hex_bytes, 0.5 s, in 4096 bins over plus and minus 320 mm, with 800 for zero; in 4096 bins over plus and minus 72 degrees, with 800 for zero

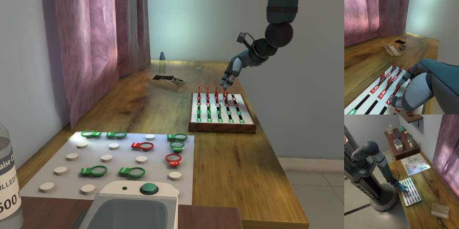R 174 252 1030, -51 86 -4, -6 1 100, 20, tips 15 23 124, 15 71 125, 7 43 74. Base. Camera 354, 0 33 94, 100 0 0

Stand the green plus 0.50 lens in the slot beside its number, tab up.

98353C8DD8E9651430CB8800800800800800800800800800800800800
